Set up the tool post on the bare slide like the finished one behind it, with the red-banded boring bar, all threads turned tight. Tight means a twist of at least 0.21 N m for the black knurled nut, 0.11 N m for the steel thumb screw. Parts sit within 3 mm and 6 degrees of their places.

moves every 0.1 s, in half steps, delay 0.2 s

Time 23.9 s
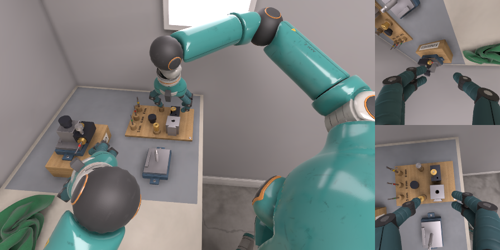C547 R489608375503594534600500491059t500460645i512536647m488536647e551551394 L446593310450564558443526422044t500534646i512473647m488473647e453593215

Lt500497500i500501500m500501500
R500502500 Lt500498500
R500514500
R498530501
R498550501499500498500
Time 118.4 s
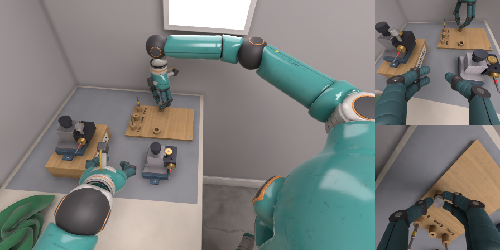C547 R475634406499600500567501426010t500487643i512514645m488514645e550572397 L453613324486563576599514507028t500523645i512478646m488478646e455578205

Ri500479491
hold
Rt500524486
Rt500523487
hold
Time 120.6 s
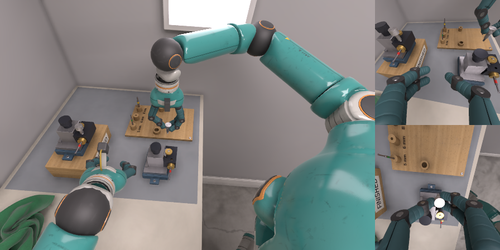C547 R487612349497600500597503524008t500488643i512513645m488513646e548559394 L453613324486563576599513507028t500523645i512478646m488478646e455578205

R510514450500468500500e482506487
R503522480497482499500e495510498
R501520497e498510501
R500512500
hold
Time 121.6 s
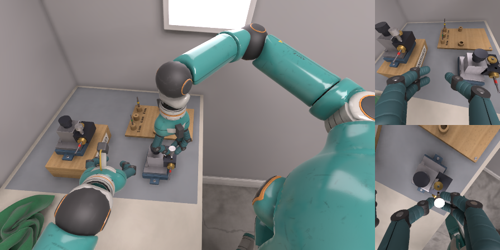C547 R490616336496600499587504549008t500488643i512513645m488513645e543560391 L453613324486563576599514507028t500523645i512478646m488478646e455578205

R500500500502500499500
R499502498504500498500
R499506498504500495500
R497508499504500495500
R497510499504500498500
R500512500502500499500
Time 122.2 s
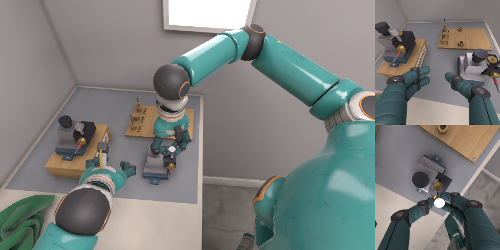C547 R490617336499600502587500550008t500488643i512513645m488513645e542560389 L453613324486563576599514507028t500523645i512478646m488478646e455578205

R500512500
R500512500
R500508500
R500506500
hold
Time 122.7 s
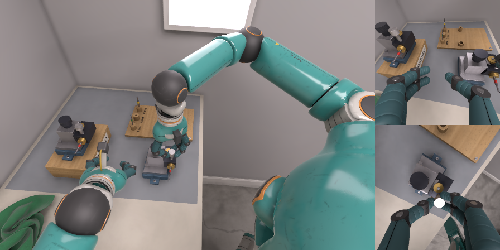C547 R490620336499600503587499550008t500488643i512513645m488513645e541562389 L453613324486563576599514507028t500523645i512478646m488478646e455578205

hold
R499504503497548499500
R498504505496596500500
R499502507496612500500e506492504
R501504506496614500500
R501504506496616500500e511490508
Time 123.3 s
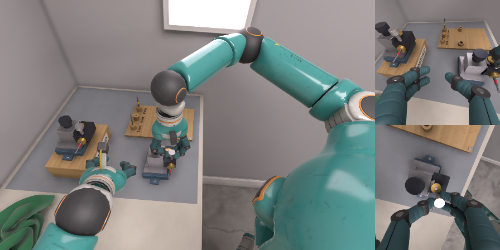C547 R490620336501600501600499507008t500488643i512513645m488513645e541561389 L453613324486563576599514507028t500523645i512478646m488478646e455578205

R503504505496616500500
R503504505496616500500
R503504505496616500500e514490509
R504504503496616500500
R504504503496614500500e513486507
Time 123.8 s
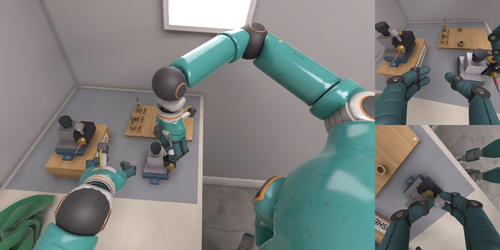C547 R490620337499600496545496411008t500488643i512513645m488513645e544559391 L453613324486563576599514507028t500523645i512478646m488478646e455578205

R504504503494614501500
R503504501494616501500
R503504501496616500500e511482503
R502504499496614500500
R502504499496616500500
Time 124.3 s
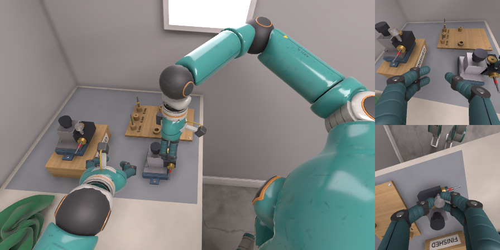C547 R491620337495600494452492413008t500488643i512513645m488513645e547555392 L453613324486563576599514507028t500523645i512478646m488478646e455578205

R501502497494616501500e502482495
R499502498494616501500i500482492m500481491
R499504498494614501500e495478487
R496502497496616500500
R496502497496616500500
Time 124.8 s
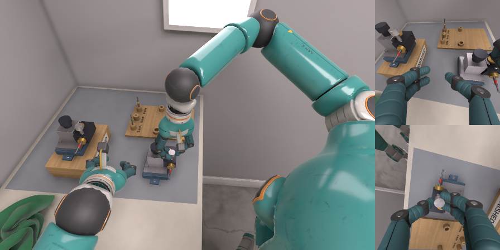C547 R492620336491600497400491501008t500488643i512513645m488513645e548550391 L453613324486563576599514507028t500523645i512478646m488478646e455578205

R496502497496614502500
R495502498495614503500e491480482
R496502500494616501500
R494502501496616500500
R494502501496614500500e491482482
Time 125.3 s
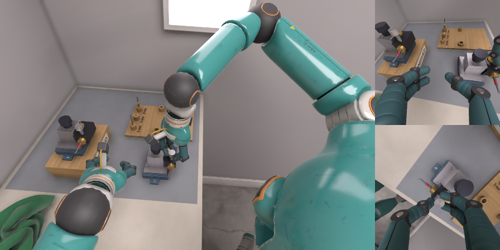C547 R491620335492600503453494588008t500487644i512513645m488513645e545545387 L453613324486563576599514507028t500523645i512478646m488478646e455578205

R495502503496606502500
R496502502498566501500
R498502501498524501500t500519491i500483492
hold
R498502501500500500500
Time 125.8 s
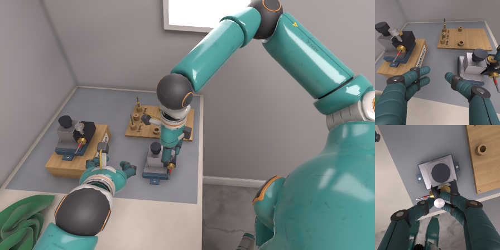C547 R490620335496600504534497594008t500488644i512513645m488513645e544542384 L453613324486563576599514507028t500523645i512478646m488478646e455578205

Rt500515493i500487494m500486494
Rt500505498i500495498m500495498
Rt500499500i500501500m500501500
Rt500498500i500502500m500502500
Rt500498500i500502500m500502500
hold
R500500500500490500500
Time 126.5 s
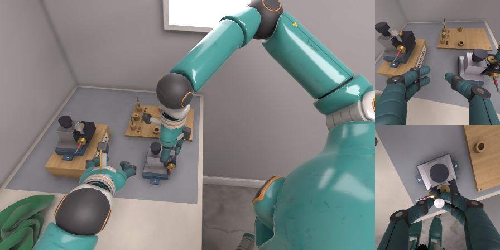C547 R490620335496600504535497594013t500485644i512514645m488515646e544542384 L453613324486563576599514507028t500523645i512478646m488478646e455578205

R502500499502452499500
R502498499504408500500e505508509
R504498500504388500500
R504498500504386500500
R504498503506384499500e507516514
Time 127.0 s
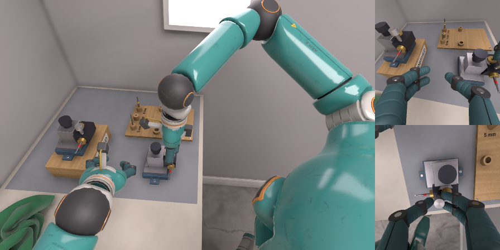C547 R491620335493600503478495598015t500484644i512515645m488516646e545544386 L453613324486563576599514507028t500523645i512478646m488478646e455578205

R502498504506386499500m500499499
R502498504504386500500t500501500
R502502504504384498500e507518514
R501500502506384499500
R499500503506384499500m500500501
